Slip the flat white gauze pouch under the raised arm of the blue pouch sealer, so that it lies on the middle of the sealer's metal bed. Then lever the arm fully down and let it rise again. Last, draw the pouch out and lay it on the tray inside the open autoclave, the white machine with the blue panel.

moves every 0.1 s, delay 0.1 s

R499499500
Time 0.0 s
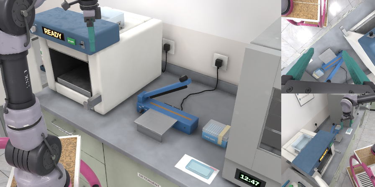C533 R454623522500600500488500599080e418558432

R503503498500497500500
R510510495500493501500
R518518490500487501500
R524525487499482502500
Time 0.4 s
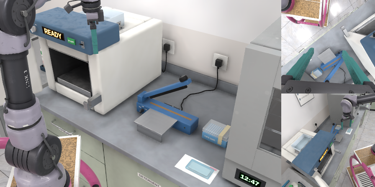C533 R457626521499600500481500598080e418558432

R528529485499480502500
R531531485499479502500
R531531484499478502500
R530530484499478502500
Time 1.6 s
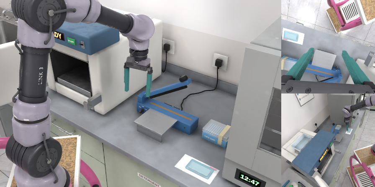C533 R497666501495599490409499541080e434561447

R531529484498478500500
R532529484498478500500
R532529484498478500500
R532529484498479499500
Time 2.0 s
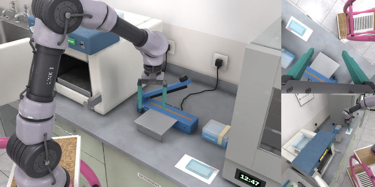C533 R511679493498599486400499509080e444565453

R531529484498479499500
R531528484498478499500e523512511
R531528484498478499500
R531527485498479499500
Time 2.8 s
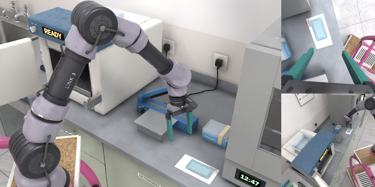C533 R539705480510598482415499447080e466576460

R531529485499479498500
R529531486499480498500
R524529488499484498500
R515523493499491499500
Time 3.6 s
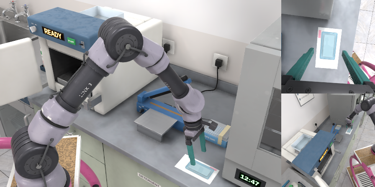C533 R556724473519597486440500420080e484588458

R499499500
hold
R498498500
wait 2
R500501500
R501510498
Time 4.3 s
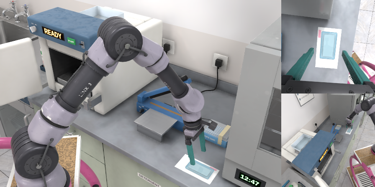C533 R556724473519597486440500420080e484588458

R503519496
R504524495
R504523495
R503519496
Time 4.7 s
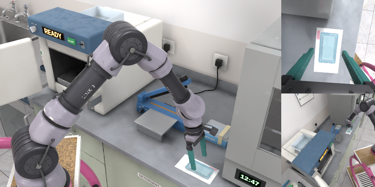C533 R557731471519597486440500420080e488593459

R502514498
hold
R499501500
hold
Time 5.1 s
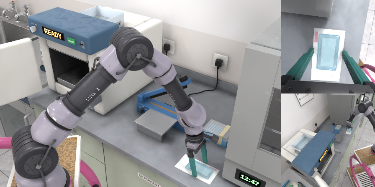C533 R558738470519597486440500420080e492597461

hold
R499498500500500500470
hold
hold
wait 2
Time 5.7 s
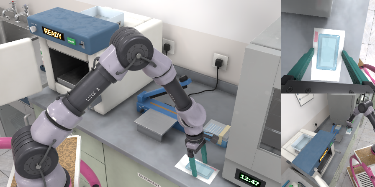C533 R558738470519597486440500420062e492597460

hold
R499499500500500500491
R499499500500500500495
hold
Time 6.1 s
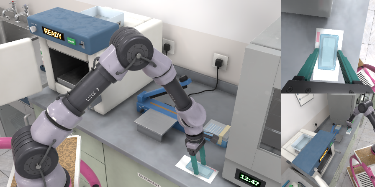C533 R558738470519597486440500420051e492597460

hold
hold
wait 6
R493499505503500504500
R487500510507500509500
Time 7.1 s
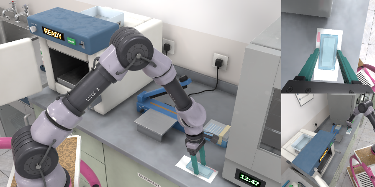C533 R558738470518597486440500420049e492597460

R484500512510500512500
R481499514511500514500
R480499515511500515500
R481496515511501514500
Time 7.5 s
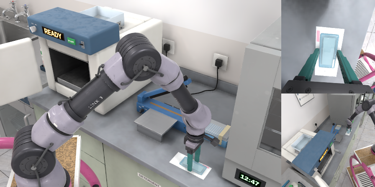C533 R551738476500600500440500420049e497598448

R482485514509504510500
R484472514505509506500
R484466515503517503500
R484467517502524502500
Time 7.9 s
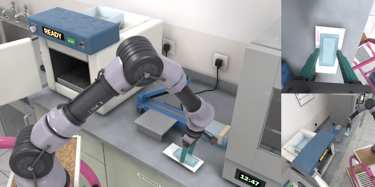C533 R544730482488599511432500427049e498596439

R483472519502527501500
R482478521501528501500
R480482523501528501500
R479486525500527500500
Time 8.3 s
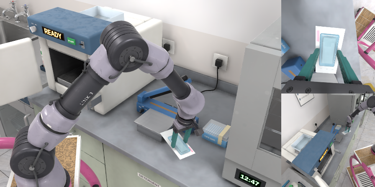C533 R537719490492598517409500459049e488587441

R477489527500527500500
R475492529500527500500
R474494530500527500500
R473496531499527500500
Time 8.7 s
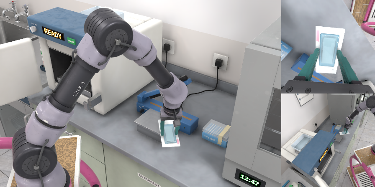C533 R527716502500598519400500499049e477580450

R472498532499527500500e469494537
R472499532499527500500
R473501531499527501500
R474502528499525501500
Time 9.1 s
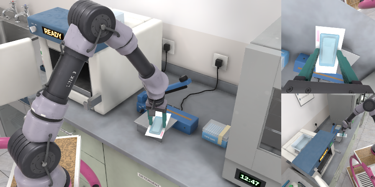C533 R516715516507598516408500538049e464577465

R479502523499520501500
R485500516499514500500
R492500507499507500500
hold
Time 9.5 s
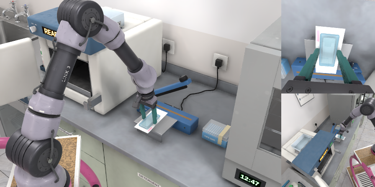C533 R508716524510599513421500561049e454578476

R500499500
hold
R500499501
R505500507499500501500
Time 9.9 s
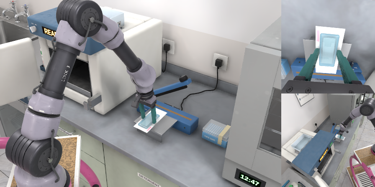C533 R508716525510599512421500561049e453578477

R511502515
R516504520498501502500
R518504522497500502500
R518505522497500502500
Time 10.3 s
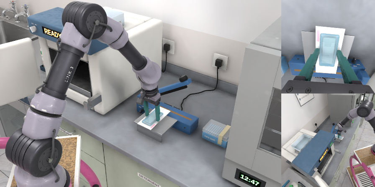C533 R513718531507599510421500562049e456582482

R515507520498500502500
R511509514499500501500
R507510509
R503506504
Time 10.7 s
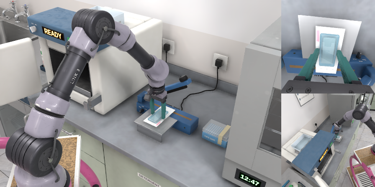C533 R519721539505600507421500562049e461590489

hold
hold
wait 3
R499498499
hold
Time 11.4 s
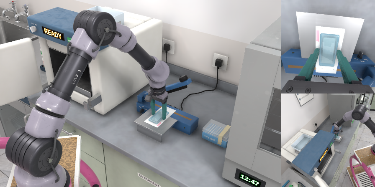C533 R520723540505600507421500562049e462592490

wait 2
R499499499499500500523
hold
R499499500500500500500
hold
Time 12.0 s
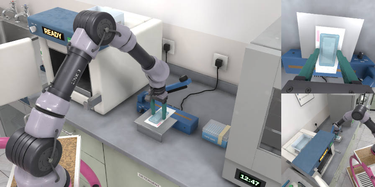C533 R520723539505600506421500562061e462592491

hold
hold
R499494499
R498487498
R497481498
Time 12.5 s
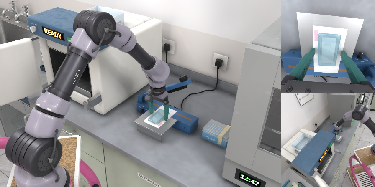C533 R520722539505600506421500562072e462592490

R497478497
R498482498
R498491498
hold
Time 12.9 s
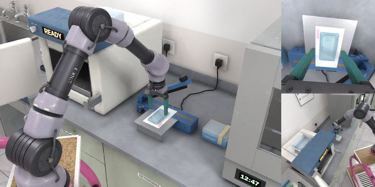C533 R519714539505600507421500562072e459587487

R499499500
hold
R501492500501500499460
R503481501502500498460
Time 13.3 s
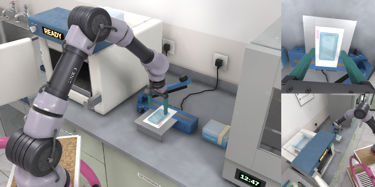C533 R519714539505600506421500562072e459587487

R506467502504501497460
R508456502506501496500
R510448502507501495460e484479479
R511445503507500494468
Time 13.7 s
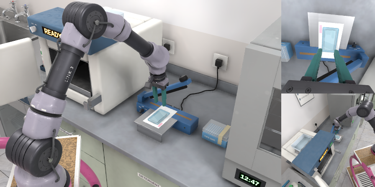C533 R522701540509599512422500562032e455581481

R512445505506500494500
R516446506506500495500
R521450509507500495500
R528454511507500495500
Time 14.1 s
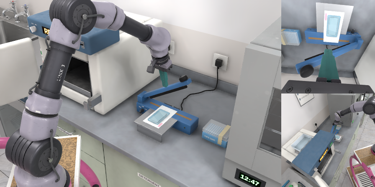C533 R527678542517596521422500563000e450574472

R532468512505499496500
R532487511503499497500
R527504506502500498500
R519513498
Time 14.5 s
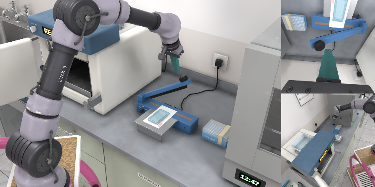C533 R541665546522593529421500562000e454575471

R514522491
R515529486
R517537485
R517543484
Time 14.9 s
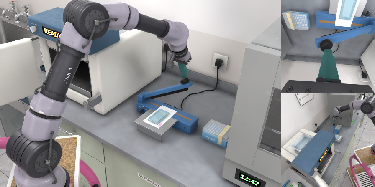C533 R549673544524592530421500562000e460579472

R515545486e521516506
R512547488e521518507
R510547490e522518506
R507545492e522519506
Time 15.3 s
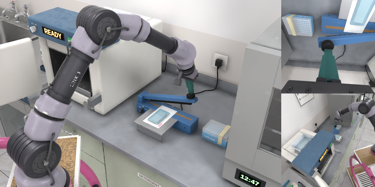C533 R556690538524592530421500562000e469584473

R504538494
R502530496
R500523498
R499517499
